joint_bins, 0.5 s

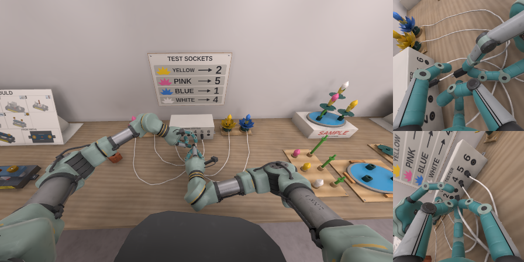R joints 60 9 -107 108 15 -118 -40, 531 56 926, 97 15 -17, -17 -2 -98, 2, tips 0 -10 145, 7 4 146, -8 5 146. L joints 57 37 -60 89 -102 69 -154, 559 70 932, 12 -76 -64, -99 -16 0, 36, tips 0 -28 100, 23 -11 147, -23 -10 147. Torso joints 397. Base. Head 5 42. Camera 110 9 1438, 74 6 -67, 9 -100 0

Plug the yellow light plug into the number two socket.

128 128 128 128 128 128 128 0 128 130 127 126 126 126 130 127 126 130 134 130 131 131 132 126 64 128 128 129 127 127 128 128 128 128 128 128 128 128 128 128
